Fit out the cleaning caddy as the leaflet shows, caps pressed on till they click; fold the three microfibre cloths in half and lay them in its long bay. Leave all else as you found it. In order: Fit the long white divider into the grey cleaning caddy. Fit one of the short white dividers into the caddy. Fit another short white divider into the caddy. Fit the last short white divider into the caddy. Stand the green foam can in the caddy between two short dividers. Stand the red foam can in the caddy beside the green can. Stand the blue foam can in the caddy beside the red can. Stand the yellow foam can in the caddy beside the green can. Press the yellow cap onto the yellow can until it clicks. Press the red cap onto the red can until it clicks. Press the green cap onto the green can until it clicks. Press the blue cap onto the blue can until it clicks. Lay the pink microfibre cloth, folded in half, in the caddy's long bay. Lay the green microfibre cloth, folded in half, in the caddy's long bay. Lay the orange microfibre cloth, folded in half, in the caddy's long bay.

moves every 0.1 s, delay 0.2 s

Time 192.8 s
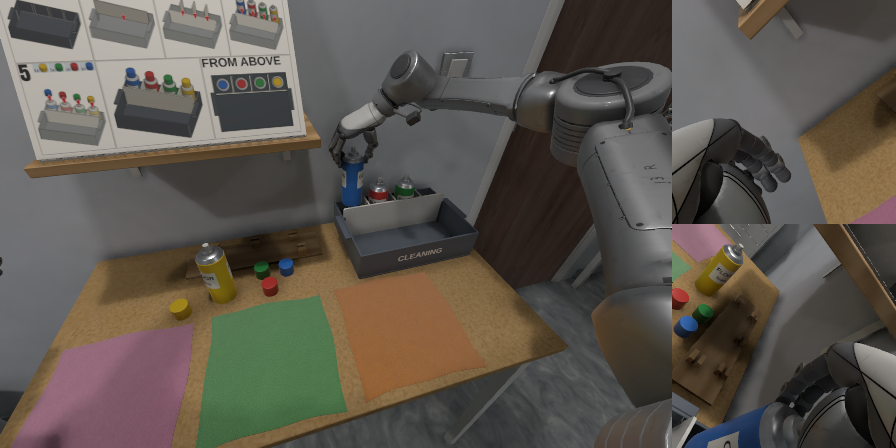C538 R512578415498597526400500491049t513518634i526584635m507582636r488576632e587526338 L376573307487599494539499408069t512492634i525407635m506407635r489406631e350516210 E485538

R501521499t501538489m500487496
R500521499t501538489
R500521498t501538489e497509503
R501521498t501538489
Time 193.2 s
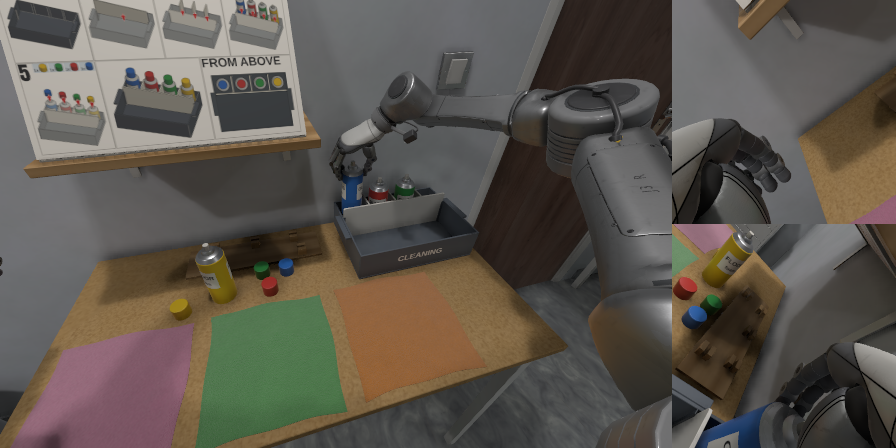C538 R512588415498597526400500491049t513518634i526584635m507582636r488576632e587531338 L376573307487599494539499408069t512492634i525407635m506407635r489406631e350516209 E485538

R501517499t501538489
R501514499t501538489
R501510499t501538489
R501507499t501538489
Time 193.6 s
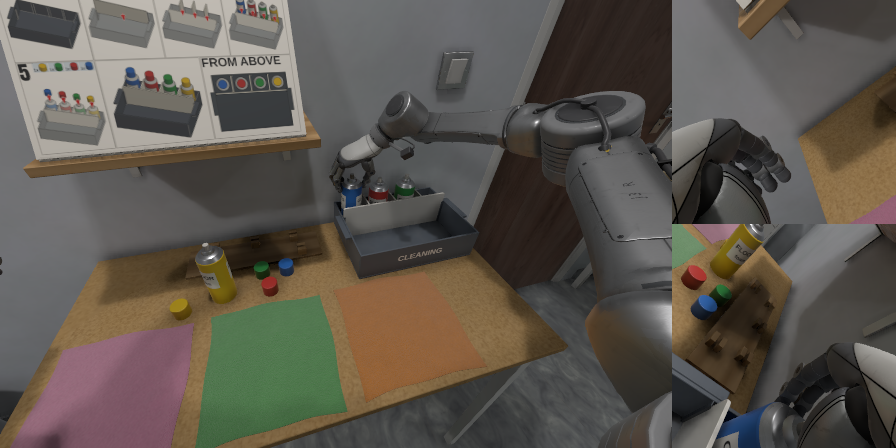C538 R512596415498597526400500491049t513518634i526584635m507582636r488576632e588534339 L376573307487599494539499408069t512492634i525407635m506407635r489406631e350516209 E485538

Rt501538489
Rt501538489
Rt501538489
Rt501538489
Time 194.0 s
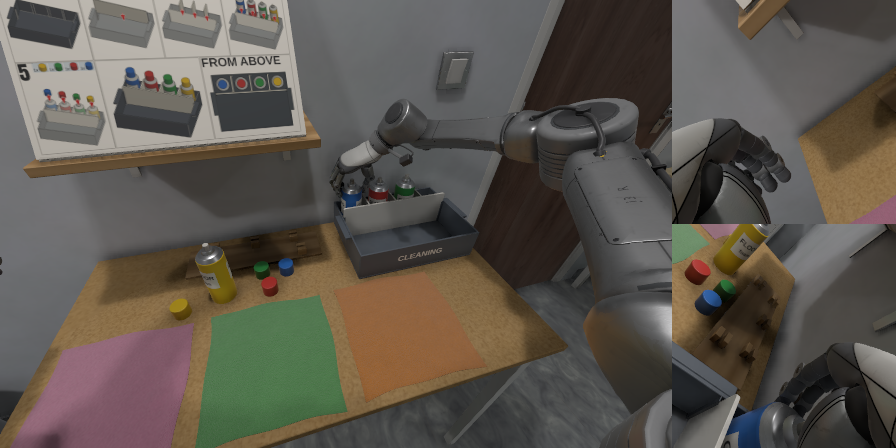C538 R512599415498597526400500491049t513518634i526584635m507582636r488576632e588536339 L376573307487599494539499408069t512492634i525407635m506407635r489406631e350516209 E485538

Rt501538489
R500500499t501538489
R500502499t501538489
R501503498t501538489
R501503498t501538489
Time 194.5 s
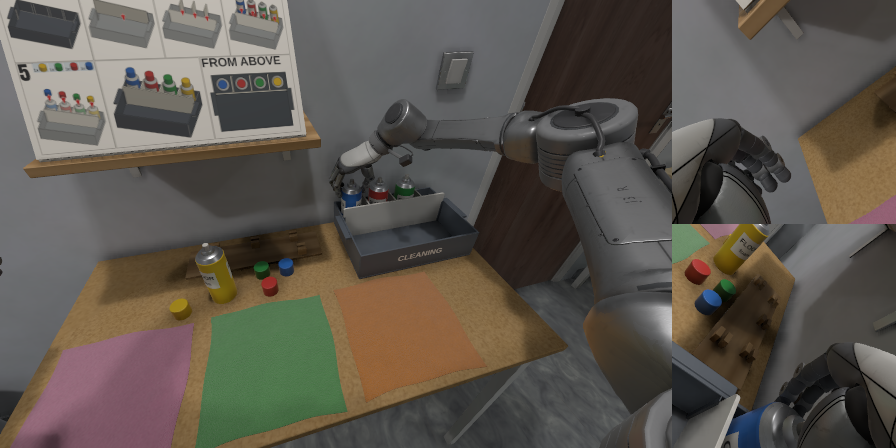C538 R512599415498597526400500491049t513518634i526584635m507582636r488576632e587536339 L376573307487599494539499408069t512492634i525407635m506407635r489406631e350516209 E485538

R501503499t501538489
R500502499t501538489
Rt501538489
R500502499t501538489m500488497
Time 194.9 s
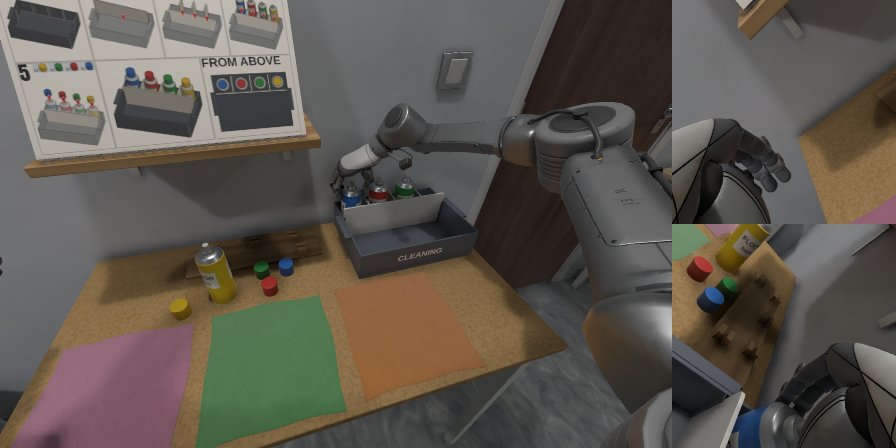C538 R512601415497596526400500491049t513518634i526584635m507582636r488576632e587537340 L376573307487599494539499408069t512492634i525407635m506407635r489406631e350516210 E485538

Rt501538489
R501499499t501538489
Rt501538489
R500499499t501538489
Rt501538489
Rt501538489
Rt501538489
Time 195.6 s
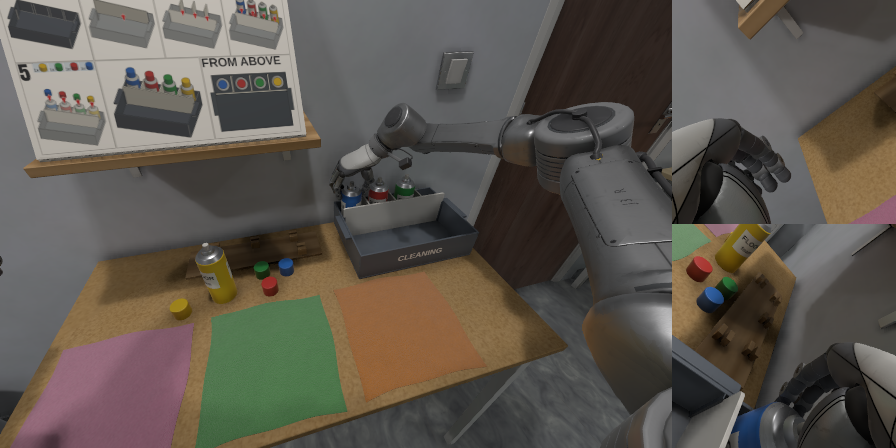C538 R511601415498597526400500491049t513518634i526584635m507582636r488576632e587537340 L376573307487599494539499408069t512492634i525407635m506407635r489406631e350516210 E485538

R501500499t500531492i497480496m500490497
Rt500512498i499492499m500496499
Rt500499500i501500500m500501500
Ri500501500r500501500
Ri500501500m500501500r500502500
Rt500501500i500501500m500501500
Rt500499500i500503500m500503500r500503500
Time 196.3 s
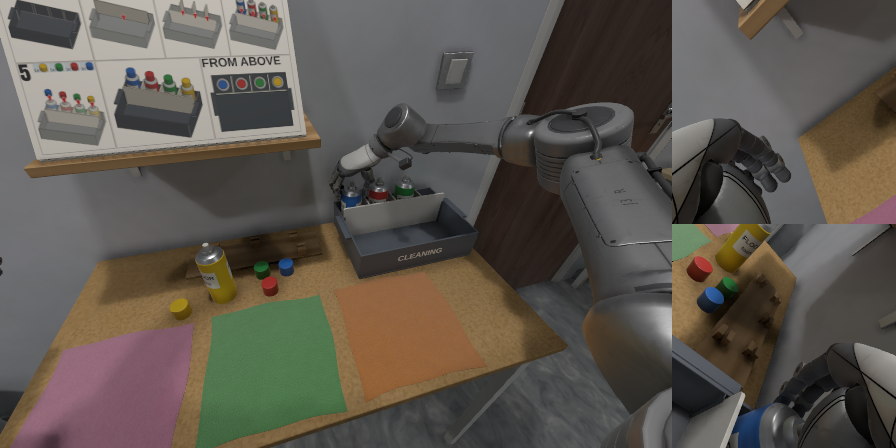C538 R512601415498597526400500491054t513515634i526586635m507584636r488578632e587537340 L376573307487599494539499408069t512492634i525407635m506407635r489406631e350516210 E485538

Rt499495500i500507500m500506500r500508500
Rt499492500i499509500m500508500r500513500
Rt499494500i499505500r500513500
Rt500498500i499501500
Rt500501500i500498500
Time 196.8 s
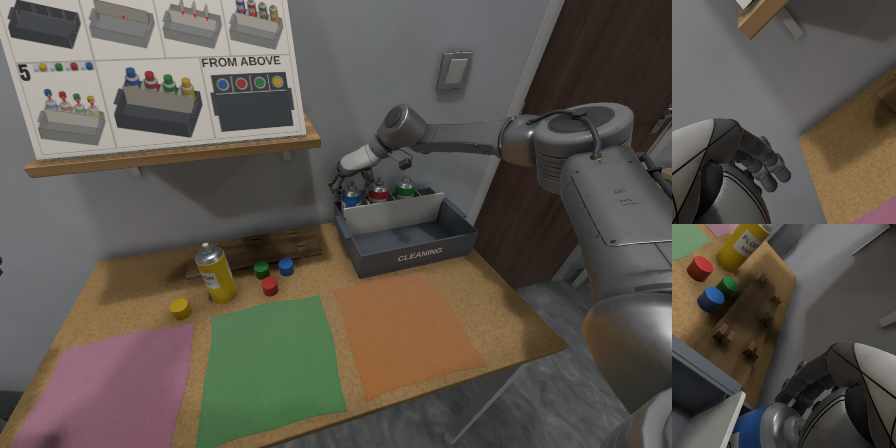C538 R512601415498597526400500491068t512508634i525594635m507591636r488590632e587537340 L376573307487599494539499408069t512492634i525407635m506407635r489406631e350516210 E485538

hold
Rt500501500i500499500
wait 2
R501493498
R501485498
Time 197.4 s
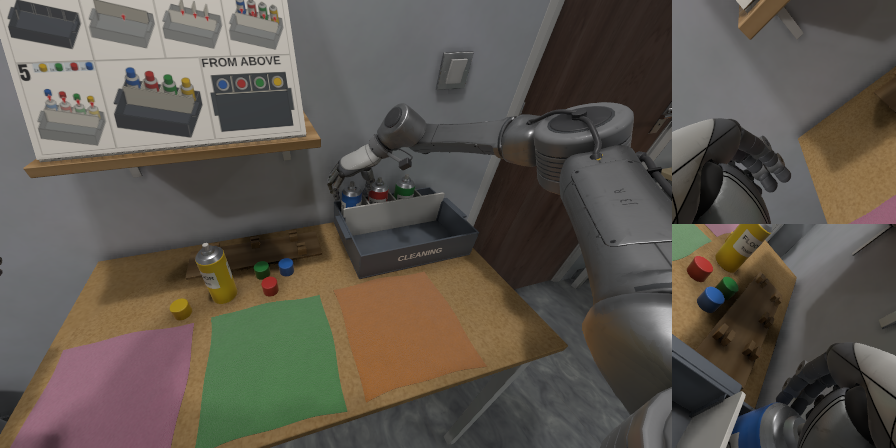C538 R512601415498597526400500491067t512509634i525592635m507592636r488593632e587537340 L376573307487599494539499408069t512492634i525407635m506407635r489406631e350516210 E485538

R501477498
R501472498i500501500
R500469495
R500471489t500499500i500502500m500502500r500501500
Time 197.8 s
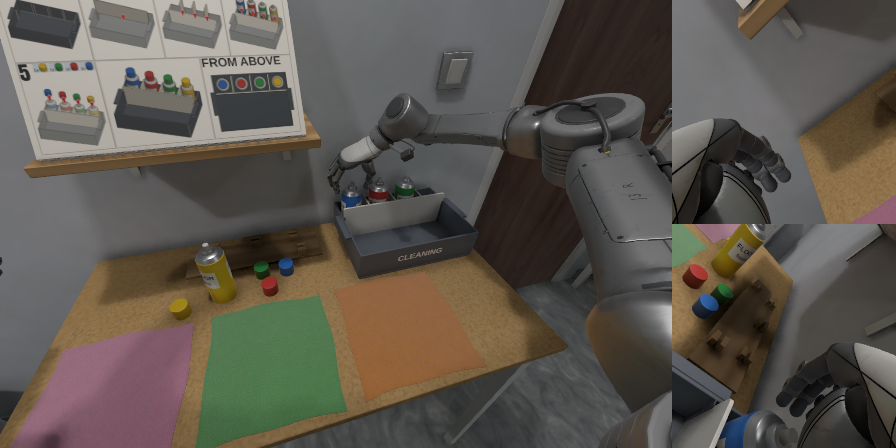C538 R512592415498596526400500491067t512509634i525592635m507592636r488593632e588532339 L376573307487599494539499408069t512492634i525407635m506407635r489406631e350516210 E485538

R499480478500500501500
R499490467501499502500
R498495461t500498500i500501500m500502500r500502500
R498495461500499502500
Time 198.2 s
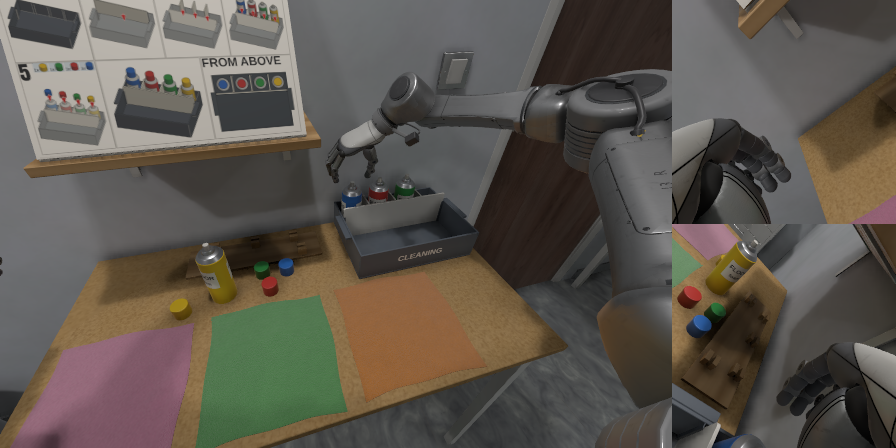C538 R511584406496596527400499491069t512509634i525594635m507594636r488594632e594526334 L376573307488599494539499408069t512492634i525407635m506407635r489406631e351516210 E485538

R497496462t500497500i500502500m500502500r500502500
R495497463500500502500t500498500
R489499464t500498500i500502500m500501500r500502500
R483500466500499501500m500501500
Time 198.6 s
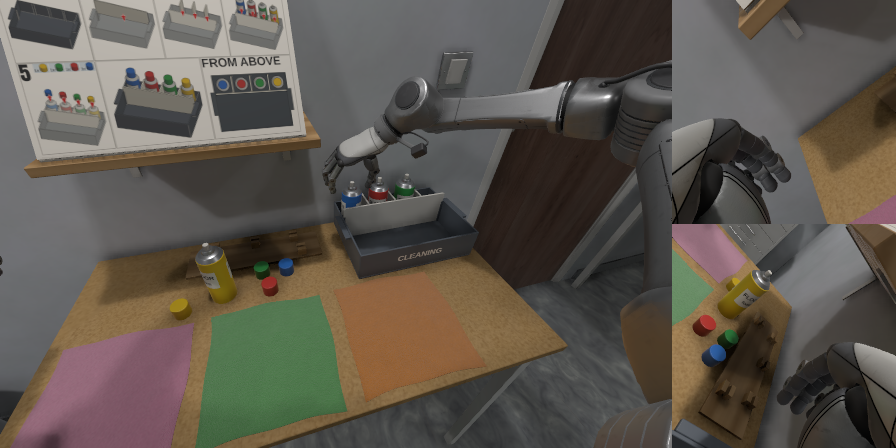C538 R508582388494596529400496491074t511506634i525596636m507596636r488596632e602521328 L375573307488599494539499408069t512492634i525407635m506407635r489406631e350516210 E485538

R480501467500499501500t500499500i500501500m500502500
R479502467500499501500t500499500i500501500r500501499
R479501467t500498500i500502500r500501499
R480501468500500501500r500502500
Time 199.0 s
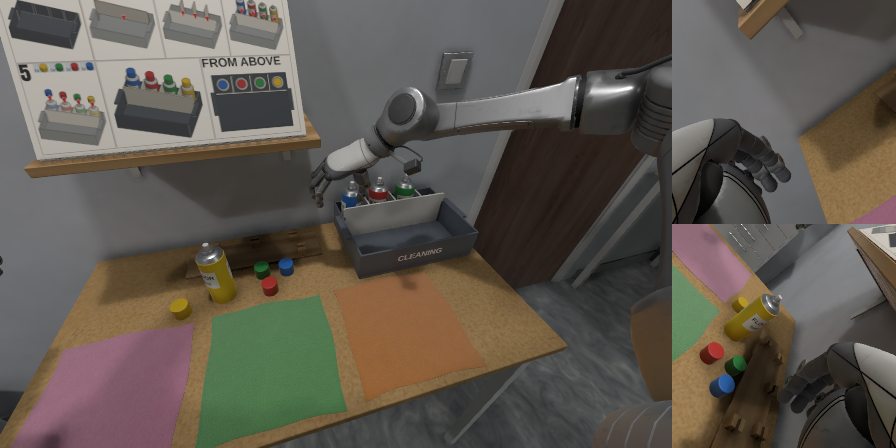C538 R500583376493595529401496490076t511505634i525597636m507598636r488598632e602516327 L375573308487599494539499408069t512492634i525407635m506407635r489406631e350516210 E485538

R480501468501500502500m499501500e487485501
R479501467t500498500i500501500m499502500r500502500e484483501
R479501468500499501500m500502500e481482502
R478501471501499501500e476481502
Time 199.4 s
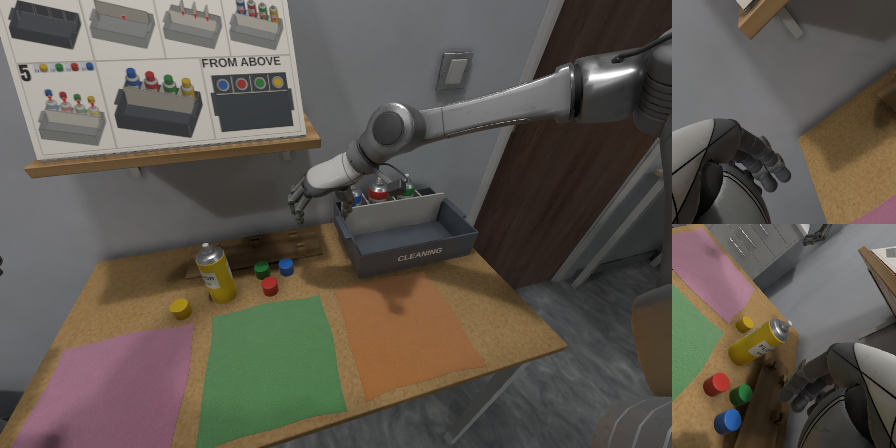C538 R491584362491595530401494490079t511503634i525599636m506599636r488600631e597509327 L375573308487599494539499408069t512492634i525407635m506407635r489406631e350516210 E485538

R472501479502500500500
R467501487502501499500
R464500492503502499500
R463500494504503499500
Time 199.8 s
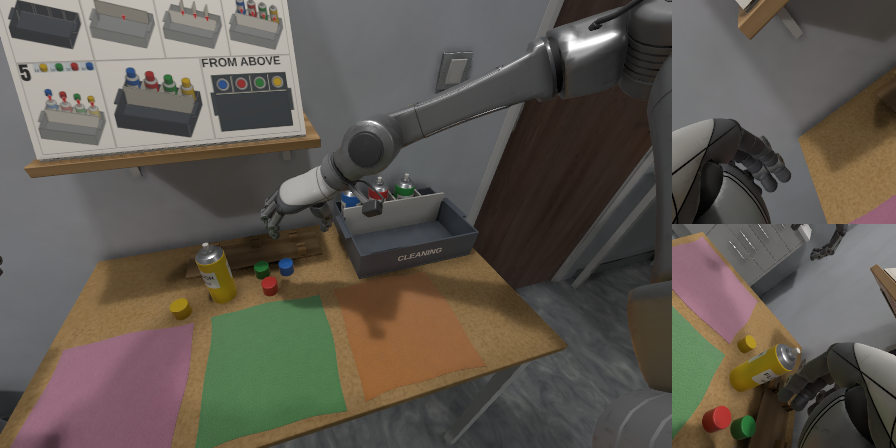C538 R476585353492594533401495490081t511502634i525599636m507600636r488600631e582498328 L375573308487599494539499408069t512492634i525407635m506407635r489406631e350516210 E485538

R462499494504502499500
R463499493504502499500
R463500494504502499500
R463500495504502499500
